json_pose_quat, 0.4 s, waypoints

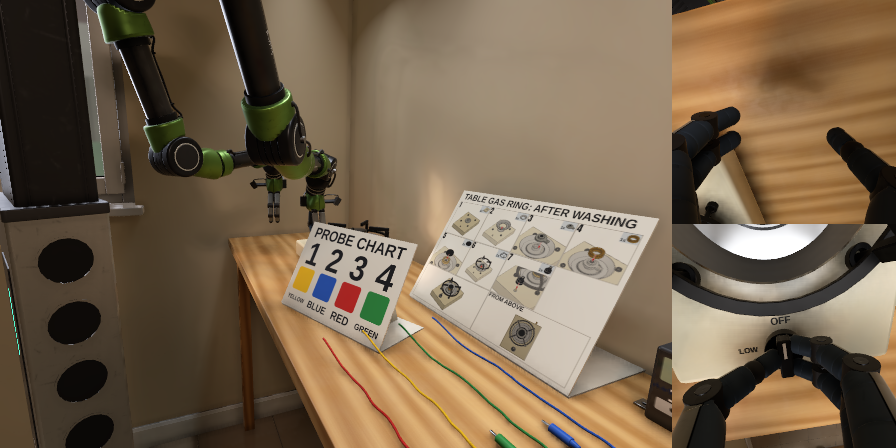R 551 113 90, -3 -8 -100, -40 -91 8, 5, tips 0 -10 143, 12 12 146, -12 12 146. L 568 354 126, 0 0 -100, 65 76 0, 76, tips 0 47 145, 12 -46 147, -12 -46 146. Base. Camera -200 -732 359, 69 70 -19, 71 -70 1
{"right": {"position": [0.551, 0.113, 0.090], "rotation": [0.042, 0.978, -0.202, -0.006], "gripper": 0.005, "thumb": [0.000, -0.010, 0.143], "index": [0.012, 0.012, 0.146], "middle": [-0.012, 0.012, 0.146]}, "left": {"position": [0.568, 0.354, 0.126], "rotation": [0.001, 0.343, 0.939, 0.000], "gripper": 0.076, "thumb": [0.000, 0.047, 0.145], "index": [0.012, -0.046, 0.147], "middle": [-0.012, -0.046, 0.146]}, "base": [0.000, 0.000, 0.000]}

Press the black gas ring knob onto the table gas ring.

{"right": {"position": [0.551, 0.111, 0.090], "rotation": [0.046, 0.978, -0.201, -0.009], "gripper": 0.000, "thumb": [0.000, 0.022, 0.121], "index": [0.012, -0.019, 0.129], "middle": [-0.012, -0.018, 0.130]}, "left": {"position": [0.571, 0.354, 0.124], "rotation": [0.000, 0.344, 0.939, 0.000]}}
